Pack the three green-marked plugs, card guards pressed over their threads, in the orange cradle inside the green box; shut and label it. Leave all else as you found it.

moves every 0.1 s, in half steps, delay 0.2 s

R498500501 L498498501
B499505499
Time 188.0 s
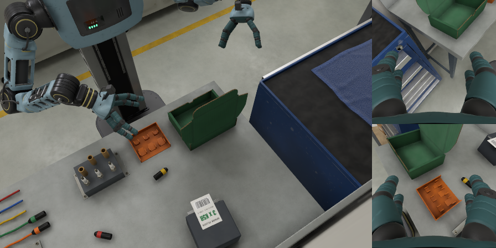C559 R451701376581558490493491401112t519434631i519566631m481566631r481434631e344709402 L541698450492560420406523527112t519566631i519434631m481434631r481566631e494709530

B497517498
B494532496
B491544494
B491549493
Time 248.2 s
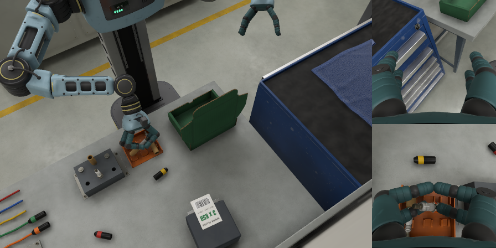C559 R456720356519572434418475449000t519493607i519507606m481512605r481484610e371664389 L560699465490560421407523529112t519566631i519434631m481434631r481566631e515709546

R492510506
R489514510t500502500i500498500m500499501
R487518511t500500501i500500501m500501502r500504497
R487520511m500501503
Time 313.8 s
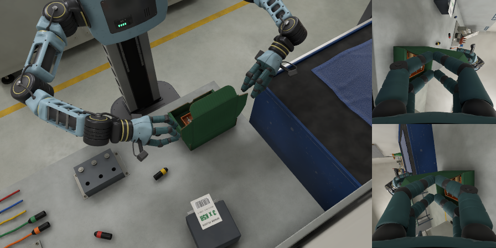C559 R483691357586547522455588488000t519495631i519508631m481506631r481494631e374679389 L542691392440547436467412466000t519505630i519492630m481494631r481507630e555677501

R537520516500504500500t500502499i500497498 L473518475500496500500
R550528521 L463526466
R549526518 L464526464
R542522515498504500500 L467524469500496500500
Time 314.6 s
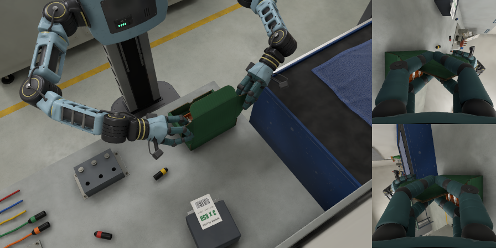C559 R493697360586547519454588490000t519496631i519509630m481506631r481493631e380682388 L535697384442547434469412464000t519505630i519492630m481494631r481507630e553679496

R494498509498536500500e465472499 L494498509500466500500
R496498509500536500500 L494498509500466500500e510478533
R496498509500536500500 L494498509500464500500
R495498511500534500500r500503498 L492498508500464500500
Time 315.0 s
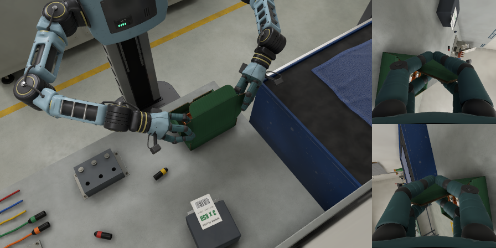C559 R494698361588547504453588498000t519496631i519509630m481507631r481494631e376679389 L534698384454548425475412459000t519505630i519492630m481493631r481507630e555678502

R497498512500534500500 L492498508500464500500m500503498
R497498512500534498500 L490498508500466500500
R499498512500536498500 L490498506500466500500
R499498512500536498500 L488498505500464500500
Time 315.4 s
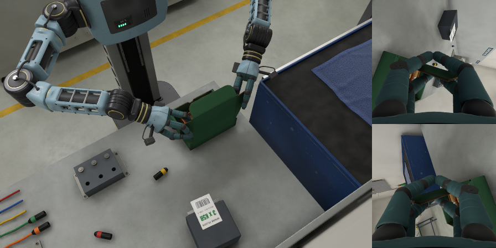C559 R494698361587548485453588507000t519496631i519509630m481507630r481494630e372674389 L533698385471548417484412455000t519505630i519492630m481493631r481506630e556673507

R501498513500536500500r500502499 L487498503500464500500
R503498513500536500500 L487498503500464500500
R505498512500538500500 L485498500500464500500
R507498512500536498500 L485498500500464500500
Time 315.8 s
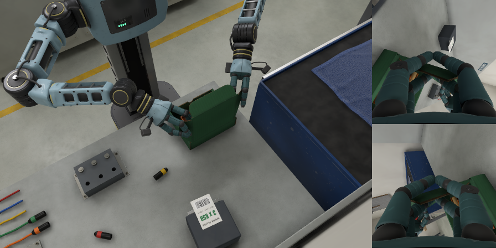C559 R493698363582547468456588516000t519496631i519509630m481507631r481494630e372675389 L532698386489548413493412453000t519505630i519492630m481493630r481505629e556671508

R507498512500534498500 L485498500500466502500
R507500512502530500500i500496499m500497498 L484498498500470502500r500498499
R509500515502526500500e542502496 L484498498498474500500
R507500512500520500500 L486498499498480500500
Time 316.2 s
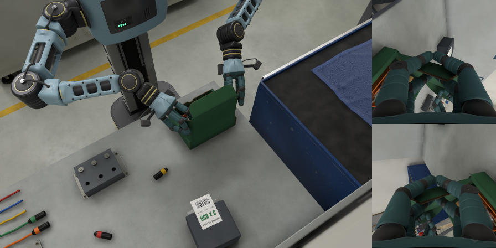C559 R494698364574547452460588525000t519496631i519509630m481507630r481494630e377678388 L530698386506548412503412452000t519505630i519492630m481493630r481506630e556673505

L492500498500488500500t500497499i500506498m500505498r500495498
R497500497500490500500t500505498i500491497m500492497r500508497 L504500501502510500500t500493497i500511496m500510496r500491496e501490504
R491500487502468500500t500508496i500487494m500487494r500512494 L514502503502532500500t500492497i500513495m500512495r500489495
R486500482502452500500 L520500503502548500500
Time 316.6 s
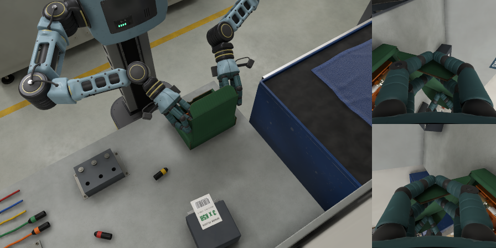C559 R495698366568547444464588529000t519496631i519509630m481507630r481494630e382678388 L529698385516547413509412454000t519505630i519492630m481493630r481506630e555675501

R486500480502446500500t500507497i500489495m500488495r500511495 L522500501500554500500
R490498481500444500500t500507497i500488495m500487495r500513495 L523496500498554501500r500489495
R488494483500448498500 L522494501498550501500t500492496i500513494
R473482491499464496500t500508496m500486494 L520482519496536501500m500511495
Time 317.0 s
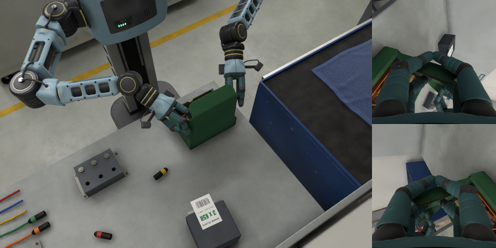C559 R494698364579548461457588521000t519496630i519508630m481506630r481495630e374676388 L531698386496549413497413451000t519504630i519493630m481494630r481506630e556671507

R454470503 L516470541
R435462515 L515460564
R427460519t500505498i500492497m500490496r500509496 L515458572500502500500t500495498i500509496m500507497r500493497
R445470515t500502499i500496498m500495498r500505498 L511470554t500498499i500504498m500502499r500498499
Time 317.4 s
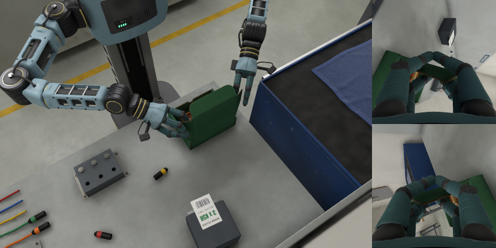C559 R492697362586547480454588511000t519496630i519508630m481506631r481495631e368672389 L534697387477547415488412454000t519504630i519493631m481494630r481506630e557670511

Rt500501499m500495498r500504498 L505484528
R491496502i500496498 Lt500498499
Rt500502499m500495498 Li500504499
Ri500497499 Lt500498499
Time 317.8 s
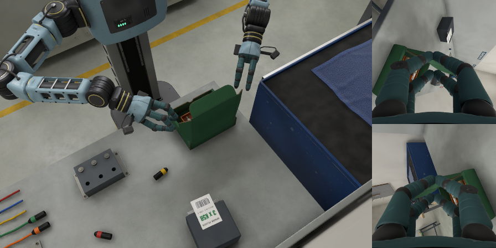C559 R481691364587546481455589510000t519496630i519508631m481506631r481494631e359670393 L537691397476547415487412455000t519504631i519492631m481494630r481506630e557669520

hold
Rm500496498 Li500504498
hold
Rr500504498 L499500504
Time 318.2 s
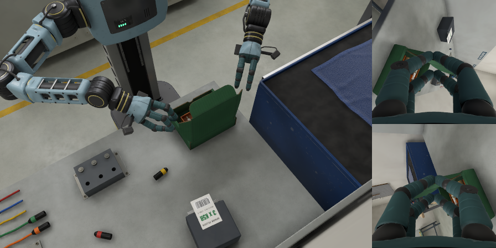C559 R481691364586547481454588510000t519495630i519508631m481506631r481494631e359670393 L537691397475547415487412455000t519505631i519492631m481493630r481507630e557669521

Lt500498499
hold
hold
hold
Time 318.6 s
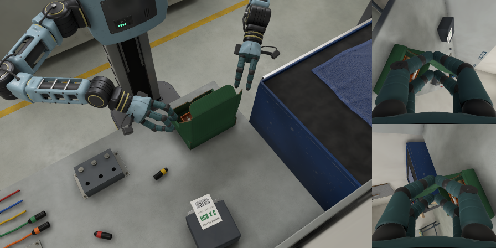C559 R481691364586547481454588510000t519495630i519508631m481506631r481494631e359670393 L537691398475547415487412455000t519505631i519492631m481493630r481507630e557669521

R496496491504512501500t500502499m500496498 L509496498501488502500i500503499
R495494480506522501500t500497500i500501499m500501499r500499499 L519494497503478505500t500503500i500499500m500499500r500501500
R494494474508530502500t500489501i500508500m500510500r500490500e510488494 L528494495505470505500t500511500i500491500m500491500r500509500
R497494470508530502500t500484500i500513500m500516500r500484500 L529496493505468505500t500516501i500487501m500487501r500513501
R508502467506528501500i500511501 L526502480505472505500m500488501r500512501
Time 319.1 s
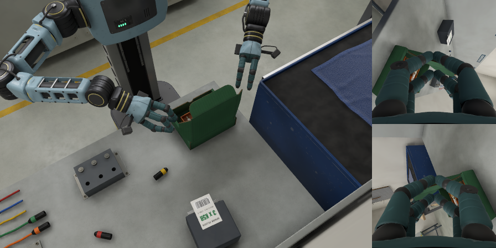C559 R480691363585548477454588514000t519494630i519509630m481507631r481493631e359670393 L538690397479548415491412453000t519506631i519492631m481493631r481507630e557668521

R521510464506524501500t500493500m500508500r500492500 L521510466503476505500i500493500m500493500e501492463
R533514465504518501500t500498500 L516514452503482503500t500502500i500497500
R538512470502512500500i500501500m500501500r500500501 L508512451501486502500i500499500r500501500
R527508490500508500500m500499500r500501500 L497508470t500499500
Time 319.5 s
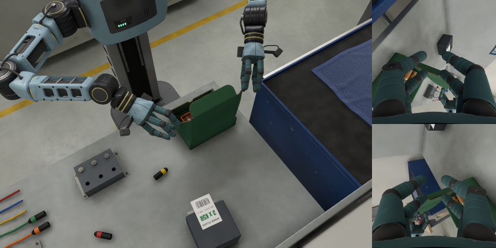C559 R481691357580550466457587525025t519479631i519520631m481521631r481479631e363669391 L543691394492550414502413450025t519521631i519480631m481481631r481519631e557667518

R512502511t500501500r500501500 L485502494
R502498523 L477498511i500501500
R499498527 L474496514
R504498526i500499500m500499500r500501500 L475500508
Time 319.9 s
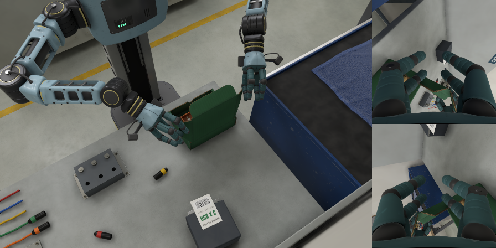C559 R487693353577550462458586528026t519479631i519521631m481521631r481479631e369670389 L544693388496550414506414450026t519521631i519479631m481480631r481520631e557667512

R506500524502500499500 L474502504
R507502522509504496500m500498500 L477502502502494509500
R505504520516510492500 L477504502502490517500
R506506516524516487500 L481504501502484525500m500501501
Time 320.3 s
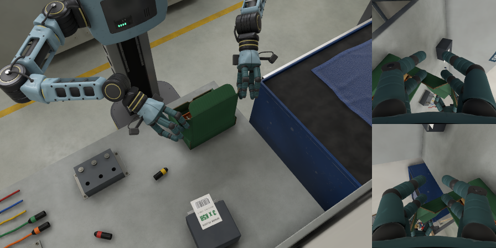C559 R487693358577550461458586528024t519480631i519520631m481521631r481479631e369670389 L540693389497550413506414450025t519520631i519480631m481479631r481520631e557667513

R507506514528518486500m500498500 L485506500500482531500
R507506512531520485500 L488506499499480535500
R508508510534520486500 L488508497503478538500
R509508504550522496500 L491508494519476546500
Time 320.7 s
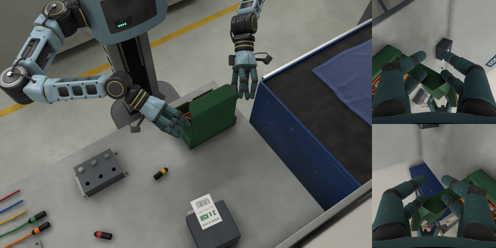C559 R488694360577550462466584541024t519480631i519520631m481520631r481480631e369672389 L537694390497551414520416450024t519520631i519480631m481480631r481520631e557668512

R509510498566522508500e542480490 L498508491538478553500
R508508494569514521500e554470489 L501508488551486550500m500499500e489476435
R510504494563504530500m500501500e569472488 L501506488558496541500
R510500494553492536500m500503501 L499502487557510529500m500497501
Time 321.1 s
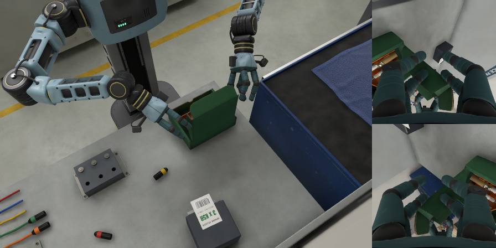C559 R489696360574558466475571566024t519480631i519520631m481518631r481480631e373672388 L537696389495558419547429447024t519520631i519480631m481482631r481520631e556668509

R511498497540480537500m500504501 L497498489551522517500m500495501
R514496501512462528500m500505501 L493494488530538497500
R515492506483448516500 L488490489505550479500m500494502
R509490515464450503500m500505502 L482490500485548467500
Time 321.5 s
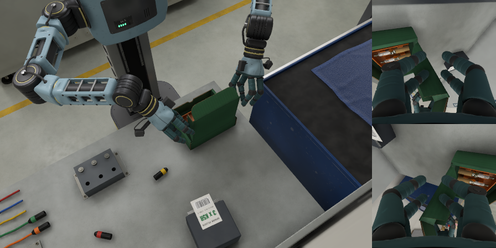C559 R490697359561579489463540584024t519480631i519520631m481517630r481480631e385668387 L537697387481579442556460427024t519520631i519480631m481483630r481520631e554664496

R498494524458462494500 L478492513474538465500m500495501
R487500534456480485500 L477498527467522469500
R480506538458492479500 L475504535464510472500
R477510542458496477500 L474508539461502476500
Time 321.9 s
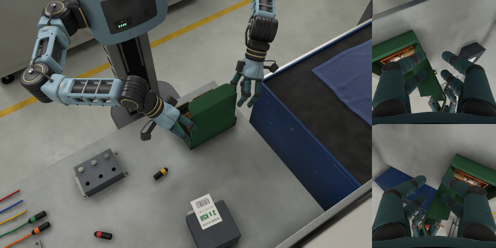C559 R492696360558581494440547565024t519480631i519520631m481521631r481480631e388667387 L535696387478581446529453417024t519520631i519480631m481479631r481520631e553663493

R477512544461498476500 L472512538461500476500m500499501
R477516542461498476500 L474514539458500477500
R480518540461498476500m500501500 L474518537460502478500m500501500
R480520538462498478500m500499500 L475520535463504476500r500499500
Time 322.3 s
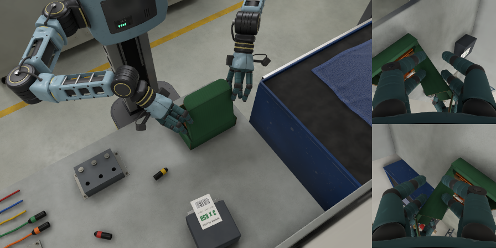C559 R489697365566572479444566550024t519480631i519520631m481522632r481480631e376669388 L532697392487572432518434427024t519520631i519480631m481478631r481520631e556666506

R483522535465496483500 L476522531469506476500
R486524532469492490500r500501500 L477524525479510476500m500502500
R491526529473488501500 L478526521489512477500
R494528525476486506500m500499499 L481528518496514476500r500498500
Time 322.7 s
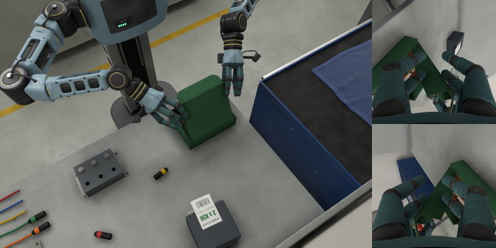C559 R485700372576554464454584530024t519480631i519520631m481521632r481479631e367674390 L528700398496554416505416446024t519520631i519480631m481478631r481521631e557670516

R494530523477484511500r500501500 L484530515498514475500m500501500r500498499
R495532521479486511500 L484532513500514475500r500498499
R496532517481486510500m500499500e502502500 L487532511500512477500r500498499
R497522512486492507500 L490522508500508485500
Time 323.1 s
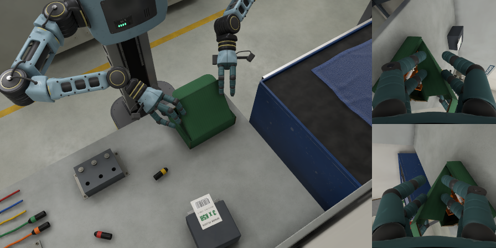C559 R484705376578550461451586513024t519480631i519520631m481521631r481480631e365677391 L525704401497550414488414450024t519520631i519480631m481480631r481521631e557672519

hold
R499504504498498501500 L498504501500502498500m500501499
hold
Lm500502499
